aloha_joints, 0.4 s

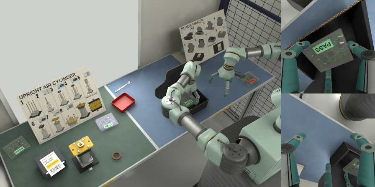R joints 104 41 -106 104 -112 97 119, 496 -210 138, 1 -1 -100, -5 100 -1, 128, tips 0 -73 147, 62 36 147, -62 36 147. L joints 83 10 -84 75 -135 113 120, 553 9 87, 0 0 -100, -4 100 0, 109, tips 0 64 148, 54 -30 147, -54 -30 147. Torso joints 332. Base. Camera -206 805 1318, 56 -35 -75, -52 -86 2
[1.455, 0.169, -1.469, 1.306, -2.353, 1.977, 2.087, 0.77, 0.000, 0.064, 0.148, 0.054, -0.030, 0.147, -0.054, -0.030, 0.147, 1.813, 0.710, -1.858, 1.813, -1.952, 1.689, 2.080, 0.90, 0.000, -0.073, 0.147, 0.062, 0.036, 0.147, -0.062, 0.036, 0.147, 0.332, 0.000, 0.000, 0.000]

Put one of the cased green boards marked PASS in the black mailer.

[1.338, 0.154, -1.489, 1.246, -2.397, 1.863, 2.095, 0.66, 0.000, 0.054, 0.148, 0.036, -0.022, 0.147, -0.036, -0.021, 0.147, 1.813, 0.710, -1.857, 1.815, -1.952, 1.689, 2.081, 0.90, 0.000, -0.072, 0.147, 0.063, 0.036, 0.147, -0.062, 0.036, 0.147, 0.332, 0.000, 0.000, 0.000]
